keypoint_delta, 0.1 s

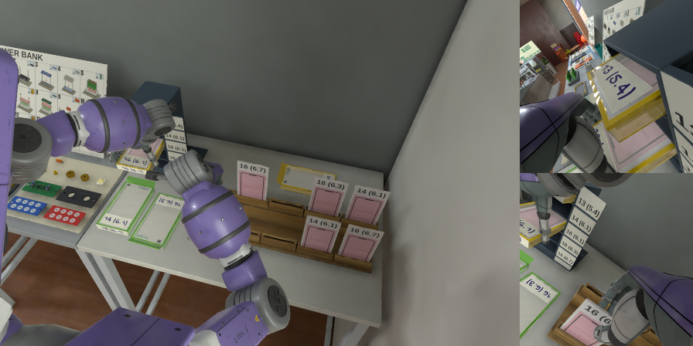R -106 705 586, 0 100 0, 24 0 97, 23, tips 15 28 124, 24 66 126, 6 66 125, -10 40 66. L -314 726 729, 0 100 8, 97 2 -23, 91, tips 15 9 124, 21 -96 126, 4 -96 126, -12 -97 122. Base. Camera 857, 3 72 69, 100 -5 0

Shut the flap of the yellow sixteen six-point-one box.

R500500500499501496501501504t500499500i500500500m500500500r500500500 L502506510488498516516498509t499462503i500524501m500513500r501507500 B500500500
